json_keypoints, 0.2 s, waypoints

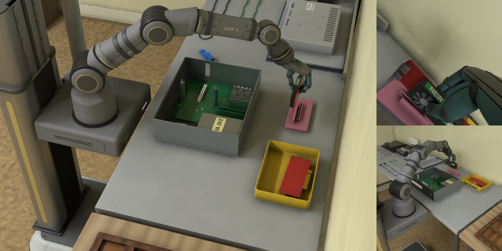R 655 192 115, 0 0 -100, 100 1 0, 10, tips 13 26 104, 17 49 106, 3 49 105. Base. Camera 747 -1154 1201, -23 69 -69, 95 30 -1
{"arm": {"points": [655.3, 191.7, 234.9, 640.3, 192.0, 114.9, 670.4, 192.3, 115.0], "thumb": [13.0, 26.0, 104.2], "index": [17.0, 48.7, 105.5], "middle": [3.2, 48.6, 105.4]}, "base": [0.0, 0.0, 0.000]}

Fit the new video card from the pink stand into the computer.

{"arm": {"points": [611.4, 191.8, 282.3, 601.3, 192.1, 162.3, 621.3, 192.3, 162.3], "thumb": [14.5, 41.5, 98.9], "index": [16.6, 37.3, 101.3], "middle": [3.6, 41.8, 102.4]}, "base": [0.1, -0.2, 0.000]}
